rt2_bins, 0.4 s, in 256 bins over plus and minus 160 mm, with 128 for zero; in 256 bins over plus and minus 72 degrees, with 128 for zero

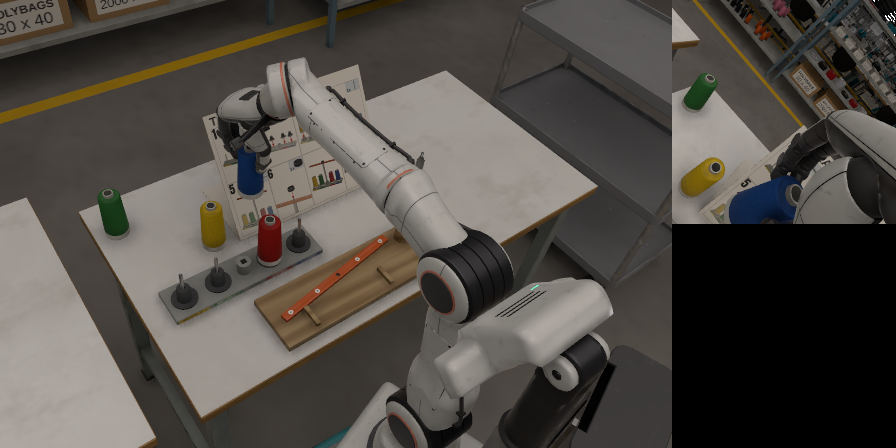R 613 -183 1037, -1 -16 -99, 98 -17 2, 41, tips 22 34 176, 34 96 178, 9 95 178, -15 61 79, -31 60 72. Base. Camera -15 523 1890, 34 -58 -74, -81 -58 8

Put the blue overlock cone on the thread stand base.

0 82 91 112 129 128 114 206 128 128 128 128 128 128 128 128 128 128 128 128 128 128 128 128 128 128
